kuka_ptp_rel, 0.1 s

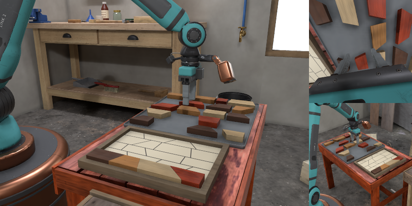R joints -25 20 108 0 51 28, 704 299 646, 0 -1 -100, 6 100 -1, 63. Camera 939 -603 926, -36 88 -30, 93 38 -1

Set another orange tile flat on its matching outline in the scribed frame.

PTP_REL {A1 -0.98, A2 0.57, A3 -0.02, A4 0.01, A5 -0.55, A6 0.98}
